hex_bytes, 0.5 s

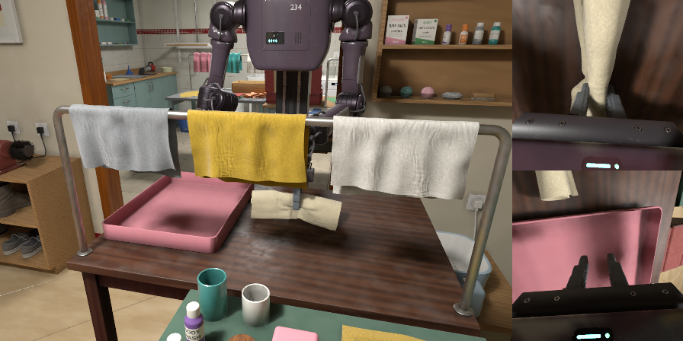R -113 368 978, -8 94 -34, -22 -34 -91, 29. L 123 465 956, -2 100 -5, 23 5 97, 24. Base. Camera 510, 0 35 94, 100 0 0

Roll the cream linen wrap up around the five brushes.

800800800800800800BC08017776FC91F7F6800D55800800800
